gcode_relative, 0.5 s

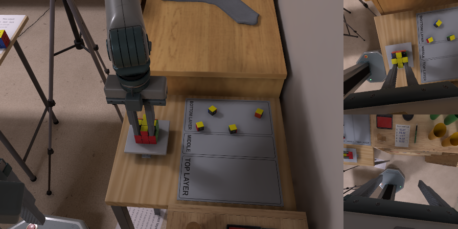R 422 -131 1197, 0 0 -100, 0 -100 0, 128. L 464 276 948, 0 0 -100, 100 8 0, 26. Base. Camera 648 -196 1603, -14 62 -77, 98 17 -5

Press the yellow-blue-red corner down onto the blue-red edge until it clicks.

T2 G91 G1 X8.2 Y6.7 Z25.9 A-0.1 B0.1 C1.5 S26.0
